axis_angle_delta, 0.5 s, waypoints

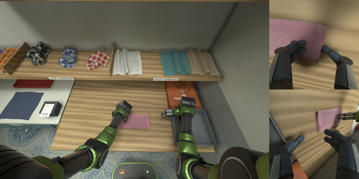R 476 -240 126, 4 61 -79, 6 79 61, 55, tips 0 -36 145, 12 35 147, -12 35 147. L 488 111 27, -1 -10 -99, 1 99 -10, 45, tips 0 32 146, 12 -31 147, -12 -31 147. Base. Head 0 54. Camera 106 -1 1002, 58 0 -82, 0 -100 0

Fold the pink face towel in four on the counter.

right position: 0.0 0.0 0.0; gripper: 5.5; thumb: 0.0 0.0 0.0; index: 0.0 0.0 0.0; middle: 0.0 0.0 0.0
left position: 0.2 0.5 -0.4; rotation: 0.06 -1.00 -0.01 0.4; gripper: 4.5; thumb: 0.0 0.1 0.0; index: 0.0 0.0 0.0; middle: 0.0 0.0 0.0
base: 0.0 0.0 0.0
head: 0.1 0.0
